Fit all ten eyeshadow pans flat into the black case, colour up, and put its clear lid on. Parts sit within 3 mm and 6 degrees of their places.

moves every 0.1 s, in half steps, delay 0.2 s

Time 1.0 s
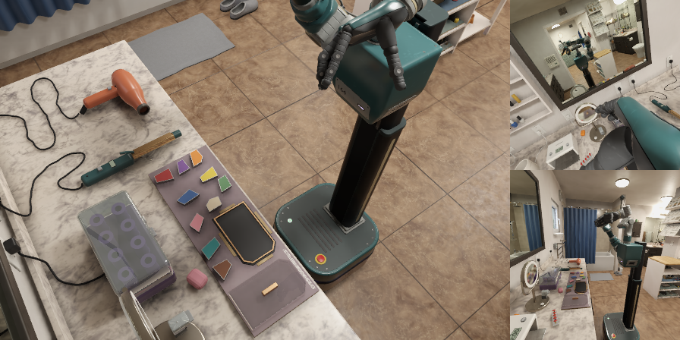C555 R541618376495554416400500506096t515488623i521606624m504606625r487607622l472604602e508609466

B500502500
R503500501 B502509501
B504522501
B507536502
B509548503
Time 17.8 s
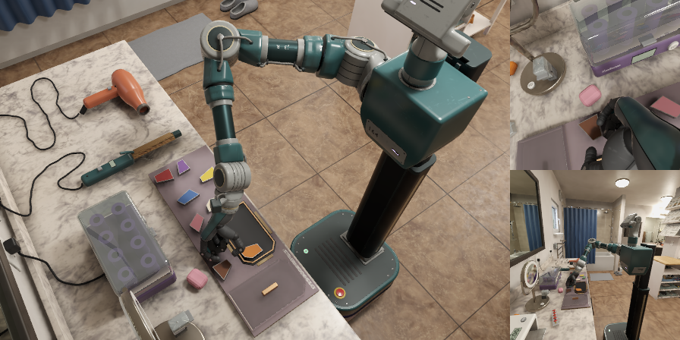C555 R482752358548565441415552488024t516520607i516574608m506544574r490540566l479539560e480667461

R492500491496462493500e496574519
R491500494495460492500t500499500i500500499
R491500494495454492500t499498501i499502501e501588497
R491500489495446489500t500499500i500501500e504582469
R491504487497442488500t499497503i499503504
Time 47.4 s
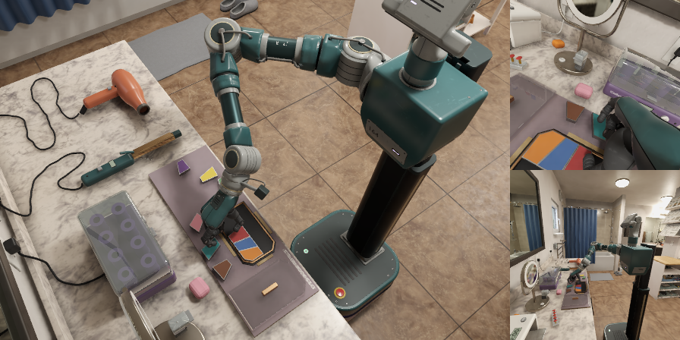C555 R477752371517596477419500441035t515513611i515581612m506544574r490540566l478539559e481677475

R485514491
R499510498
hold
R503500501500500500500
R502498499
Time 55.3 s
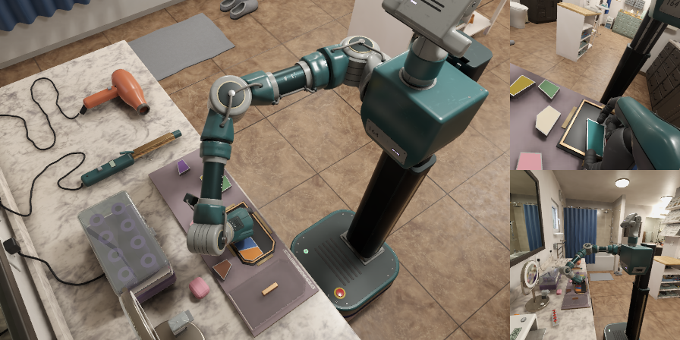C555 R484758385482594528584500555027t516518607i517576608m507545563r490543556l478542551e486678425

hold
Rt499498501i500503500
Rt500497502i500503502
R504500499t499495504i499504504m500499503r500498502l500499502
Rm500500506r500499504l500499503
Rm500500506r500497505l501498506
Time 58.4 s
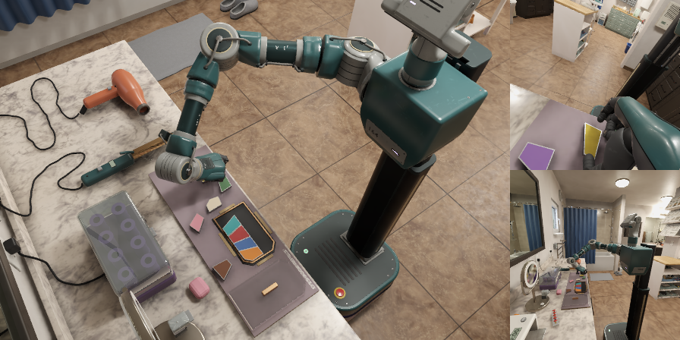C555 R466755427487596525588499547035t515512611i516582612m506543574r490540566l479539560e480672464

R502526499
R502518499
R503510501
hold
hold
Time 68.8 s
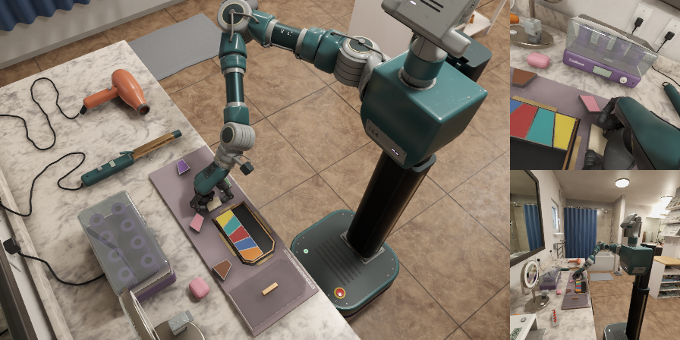C555 R472760400512596474408500460029t516517607i516577607m507544575r490540566l478539560e490679498

Rt500502500i500497500
Rt501505500i501495500
hold
Rt501504500i501495500
Rt500498500i499500500
Rt500502499i500496499m500500499r500500499l501500499
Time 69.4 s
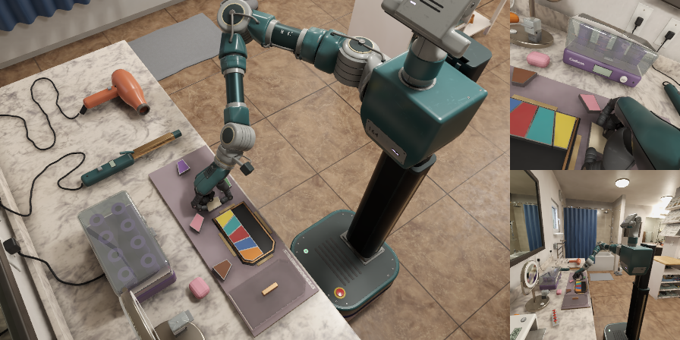C555 R472760401512596474408500460024t517520607i517573608m507544575r490540566l478539560e490679498

Rm500500497r500500497l501500498
hold
Rt500504499i501495499m500500497r500500497l500500498
Rt500505499m500500498l500500498
Ri501494499m500500498r500501498
R502498499t500506498i501493498m500500498l500500498
R502490499
R504478499t500508498i501492497m500500498r499500498l500501499
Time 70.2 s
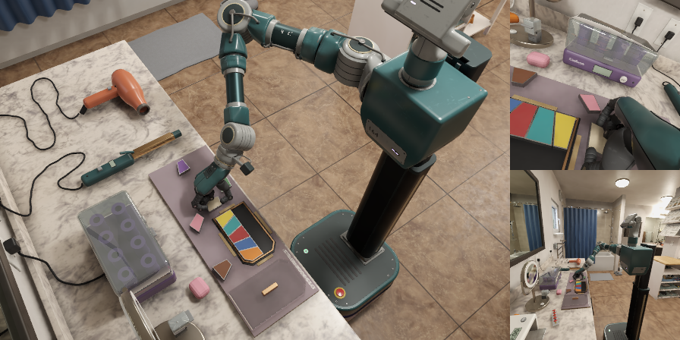C555 R472760401512596474408500460023t517520607i517572608m507544570r491541562l479540556e490679499

R504464499500502500500
R505456497500508500500t500509498i501490497m500500498r500501498l500501499
R513458491500526500500t501510497l500500499
R523466485500544500500i502489496m500500498r500501498l500500499
R529482479498554501500t501512496l500500499e469500439
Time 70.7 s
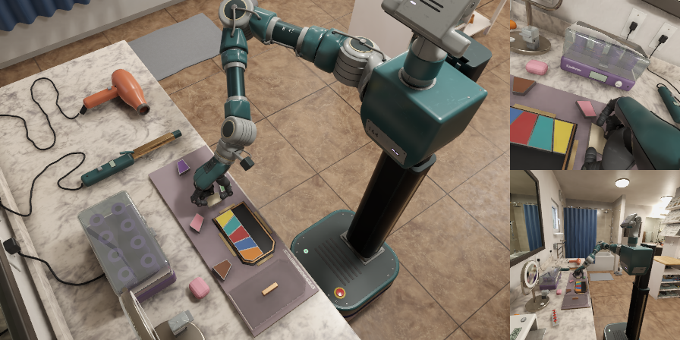C555 R473751400510596473405500467022t517520607i517572608m507544567r490542560l478541554e491676499

R529494479498558501500
R529500479500560500500t500513496i502487495m500501499r500500499l501501499
R530500480500560500500
R530500480500558500500t501514495i502486494m500501498r500501498l500501499
R530500480500558500500
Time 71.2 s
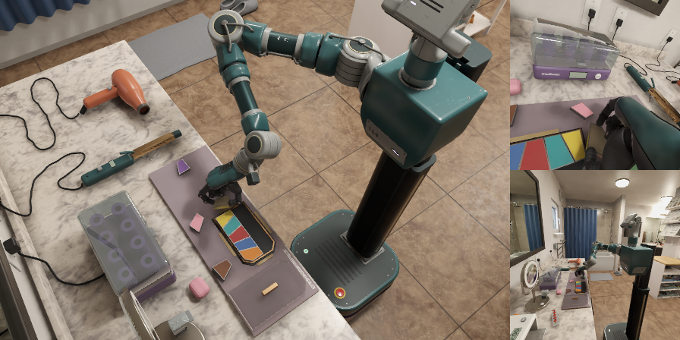C555 R479749395495596471402501517023t517520607i517572608m507545565r490542558l479541553e482678479

R531500478500558500500e488514398
R531500478500558500500e493496397
R530500476500558500500e498484398
R529500479500558500500e505476401
R529498479500558500500e509476408
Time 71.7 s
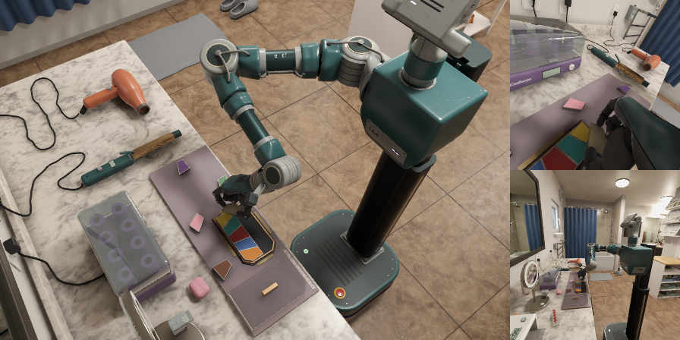C555 R485749391483596476420501560023t517520607i517572608m507545564r490543557l478542552e480680459

R527498480500558500500
R526500478500558500500
R526502478502558499500
R528500477500558500500
R528500477500558500500
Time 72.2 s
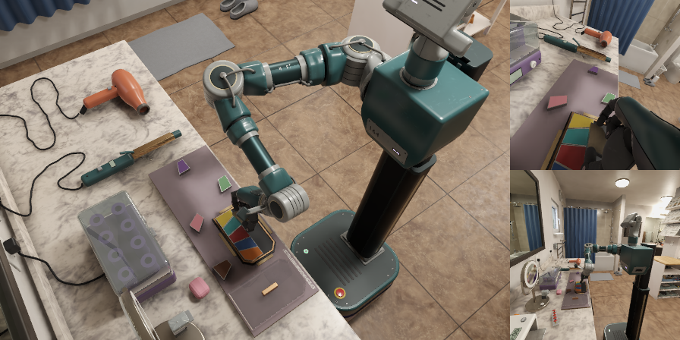C555 R491750385473596489465501594023t517520607i517572608m507545564r490543557l478542552e482680435

R526500478500558500500t500515495m500500499r500500499l500500499
R526500478500558500500
R526498478500556500500
R526498478500556500500
R525498479500558500500
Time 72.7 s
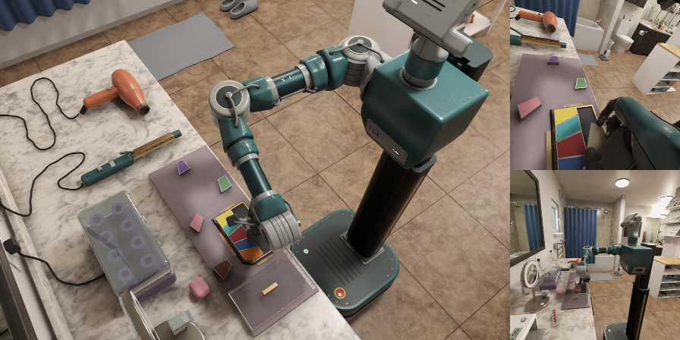C555 R497750380471596503512500599023t517520607i517572608m507545563r490543556l478542551e486684426

R525500479500558500500
R525502479500558500500
R525504479498556501500e510420465
R525508479498556501500
R517508479499556503500t500513496i502487495e507454481
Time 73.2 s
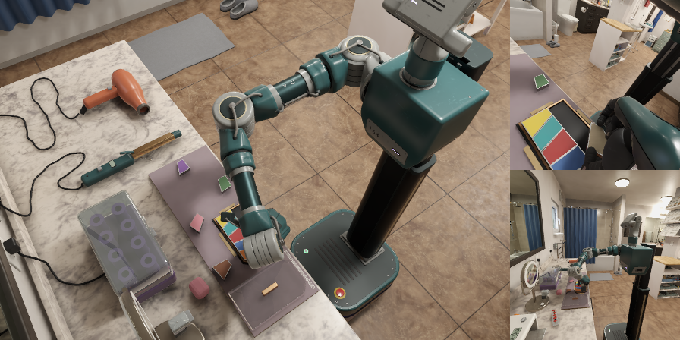C555 R504751375478596519563499578023t517520607i517572608m507545563r490543556l478542551e489683419

R517522489501538497500t501515495i503485494
R507518493500520500500
R506512498t500513496i502487495
R504504499498502501500t500508497i501491496
Rt500507498i500493497
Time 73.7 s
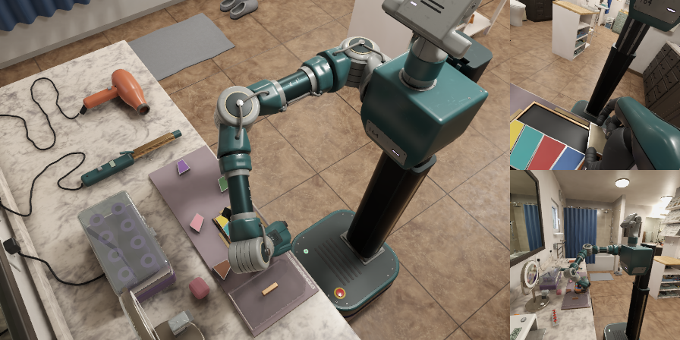C555 R507754372483595526583500556023t517520607i517572608m507545563r490543556l478542551e490678417

hold
R502500499
R502502499504500499500
R502506499510500501500
R502510499
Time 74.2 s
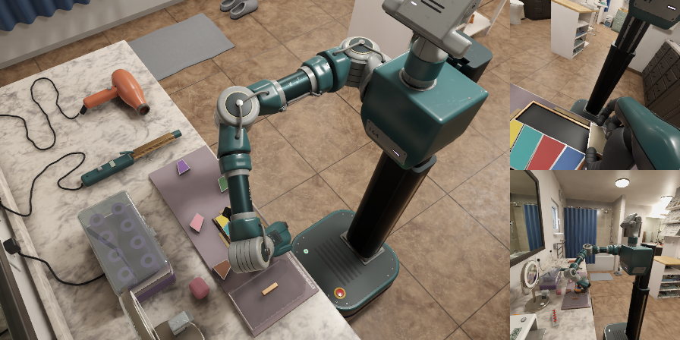C555 R507754372483595526583500556023t517520607i517572608m507545563r490543556l478542551e490679416

R502510499
R499508498
R499506498
R502508499
R502508499
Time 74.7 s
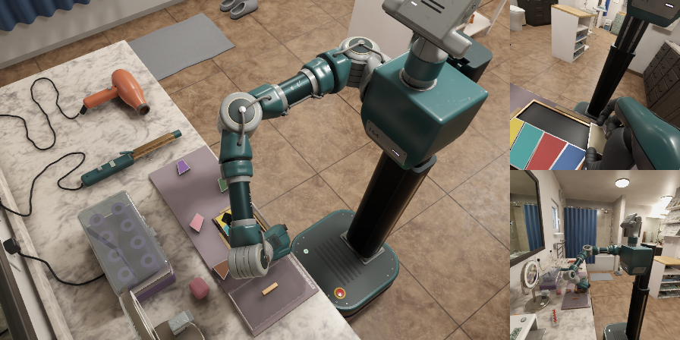C555 R506757372483594529583498555023t517520607i517572608m507545563r490543556l478542551e491681414

R504506499
Rt500505498i501494498
Rt500502500i500498500
Rt500499500i500501500
Rt499498500
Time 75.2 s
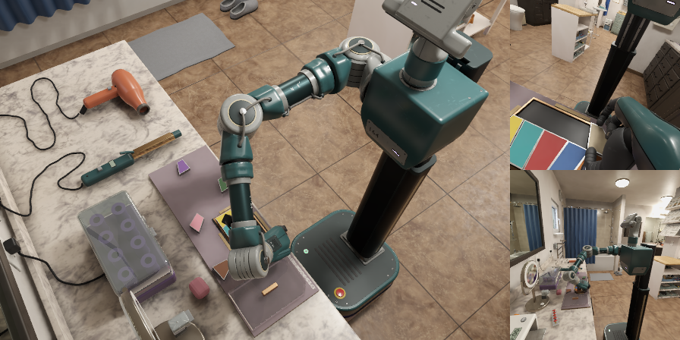C555 R506758372483594529583498556023t517520607i517572608m507545563r490543556l478542551e491682414

Rt499497500i500502499
Rt498497501i499503500
Rt497495501i499505500
R502500499t497495501
Ri500502500
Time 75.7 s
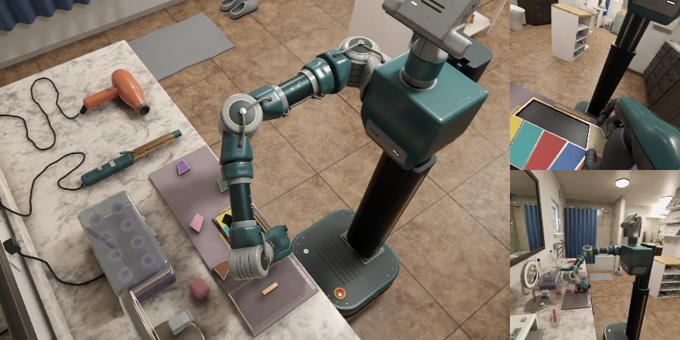C555 R507758372483594529583498556027t516518607i516575608m507545563r490543556l478542551e491681414

Rt499495501
Rt500496501
R502504499502500499500
Rt500496500
hold
hold
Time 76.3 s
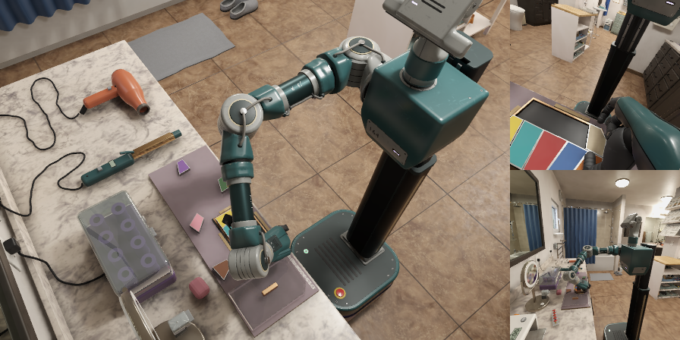C555 R507757372483594529583498556031t516515608i516577608m507545563r490543556l478542551e491682414

R501494502t499497500
R499482503
R486470507500496500500t499500500i500501500m500500501r500500501l500500501
R465466513497492499500t500504499m500499505r500498504l501498503
R436474523497488499500i500500499m500499506r500499504l501497504
R414490533496484498500i500501500m500499510r500498509l501498507
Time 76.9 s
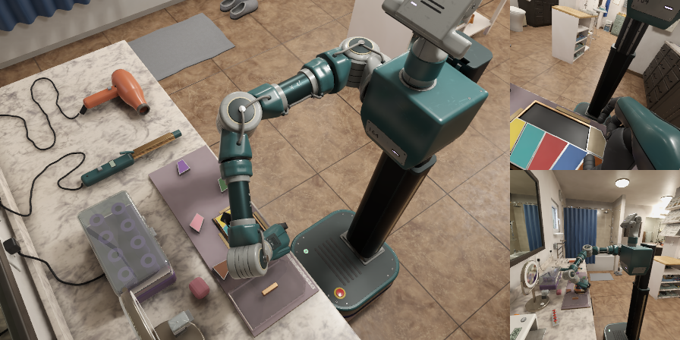C555 R504754373482594529582498557034t515512608i516578608m507545563r490543556l478542552e490678416

R400498537496480498500t500503500i500498499m500500507r500499506
R396498539496478498500t501501500i500499500r500499505
R398498538497478499500t500502500i500497500r500500501
R402500536497480499500t500500499i500500501r500500501
R409504533497482499500i500501500
